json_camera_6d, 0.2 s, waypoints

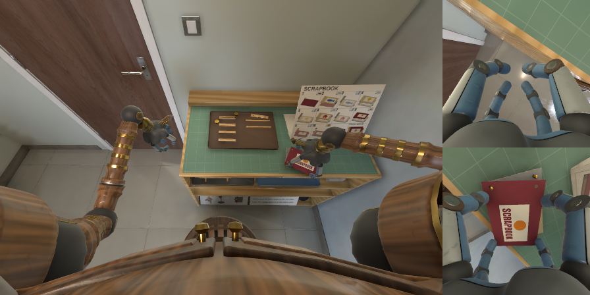R 435 66 890, 8 36 93, 96 -29 3, 138, tips 0 -81 179, 75 1 179, 3 76 179, -80 -3 179. L -296 -32 958, 24 35 90, 94 13 -31, 40, tips 0 30 179, 30 0 179, 0 -29 179, -30 0 179. Base. Camera 849, 0 -50 -87
{"right": {"position": [0.435, 0.066, 0.890], "rotation": [-0.284, -0.887, 0.363, 0.955, -0.294, 0.030], "gripper": 0.138, "thumb": [0.000, -0.081, 0.179], "index": [0.075, 0.001, 0.179], "middle": [0.003, 0.076, 0.179], "ring": [-0.080, -0.003, 0.179]}, "left": {"position": [-0.296, -0.032, 0.958], "rotation": [0.227, -0.927, 0.299, 0.943, 0.132, -0.307], "gripper": 0.040, "thumb": [0.000, 0.030, 0.179], "index": [0.030, 0.000, 0.179], "middle": [0.000, -0.029, 0.179], "ring": [-0.030, 0.000, 0.179]}, "base": [0.000, 0.000, 0.000]}

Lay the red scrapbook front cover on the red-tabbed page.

{"right": {"position": [0.435, 0.060, 0.893], "rotation": [-0.357, -0.865, 0.352, 0.932, -0.357, 0.068], "gripper": 0.123, "thumb": [0.000, -0.081, 0.179], "index": [0.071, 0.000, 0.179], "middle": [0.000, 0.071, 0.178], "ring": [-0.072, 0.000, 0.179]}, "left": {"position": [-0.296, -0.032, 0.957], "rotation": [0.227, -0.927, 0.297, 0.942, 0.132, -0.307], "gripper": 0.040, "thumb": [0.000, 0.030, 0.179], "index": [0.030, 0.000, 0.179], "middle": [0.000, -0.030, 0.179], "ring": [-0.030, 0.000, 0.179]}, "base": [0.000, 0.000, 0.000]}
